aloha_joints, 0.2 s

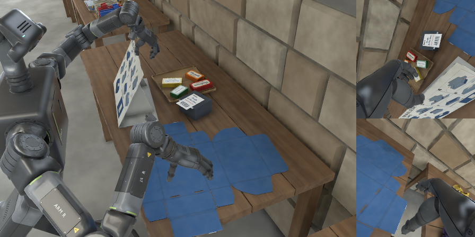R joints 55 54 -38 125 52 -96 50, 449 -245 228, 0 0 -100, 100 0 0, 96, tips 15 -12 123, 21 106 124, 4 106 125, -13 107 122, -28 104 102. L joints 84 72 -55 108 71 -106 14, 409 438 308, -29 36 -89, -94 6 33, 46, tips 15 -17 124, 21 -78 125, 4 -78 125, -12 -79 122, -27 -81 109. Torso joints 294. Base. Camera 322 -920 973, 13 78 -61, 98 -20 -6
[1.458, 1.261, -0.966, 1.877, 1.241, -1.856, 0.241, 0.48, 0.015, -0.017, 0.124, 0.021, -0.078, 0.125, 0.004, -0.078, 0.125, -0.012, -0.079, 0.122, -0.027, -0.081, 0.109, 0.955, 0.945, -0.659, 2.185, 0.907, -1.679, 0.873, 1.00, 0.015, -0.012, 0.123, 0.021, 0.106, 0.124, 0.004, 0.106, 0.125, -0.013, 0.107, 0.122, -0.028, 0.104, 0.102, 0.294, 0.000, 0.000, 0.000]

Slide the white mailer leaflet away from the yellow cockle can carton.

[1.432, 1.335, -0.970, 1.854, 1.226, -1.836, 0.121, 0.50, 0.015, -0.015, 0.124, 0.021, -0.079, 0.125, 0.004, -0.079, 0.125, -0.012, -0.079, 0.122, -0.027, -0.081, 0.109, 0.956, 0.945, -0.660, 2.185, 0.906, -1.679, 0.873, 1.00, 0.015, -0.012, 0.123, 0.021, 0.106, 0.124, 0.004, 0.106, 0.125, -0.013, 0.107, 0.122, -0.028, 0.104, 0.102, 0.294, 0.000, 0.000, 0.000]
